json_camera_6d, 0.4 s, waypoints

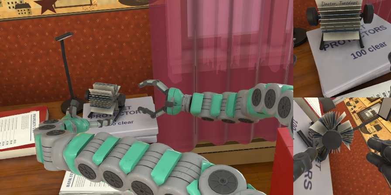R -14 -2 1461, -94 -13 31, 8 -98 -19, 69, tips 0 -44 145, 12 42 146, -12 42 146. L -192 65 1414, 32 -19 93, 94 21 -28, 126, tips 0 75 145, 12 -74 147, -12 -74 146. Camera 1722, -7 -83 -55
{"right": {"position": [-0.014, -0.002, 1.461], "rotation": [-0.325, 0.155, -0.933, 0.078, -0.979, -0.190], "gripper": 0.069, "thumb": [0.000, -0.044, 0.145], "index": [0.012, 0.042, 0.146], "middle": [-0.012, 0.042, 0.146]}, "left": {"position": [-0.192, 0.065, 1.414], "rotation": [0.142, -0.958, -0.250, 0.936, 0.212, -0.282], "gripper": 0.126, "thumb": [0.000, 0.075, 0.145], "index": [0.012, -0.074, 0.147], "middle": [-0.012, -0.074, 0.146]}}

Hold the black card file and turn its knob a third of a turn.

{"right": {"position": [0.017, -0.019, 1.437], "rotation": [-0.319, 0.158, -0.934, 0.068, -0.980, -0.189], "gripper": 0.070, "thumb": [0.000, -0.044, 0.145], "index": [0.012, 0.043, 0.146], "middle": [-0.012, 0.043, 0.146]}, "left": {"position": [-0.211, 0.058, 1.360], "rotation": [0.145, -0.958, -0.247, 0.934, 0.215, -0.285], "gripper": 0.126, "thumb": [0.000, 0.076, 0.145], "index": [0.012, -0.074, 0.146], "middle": [-0.012, -0.074, 0.146]}}
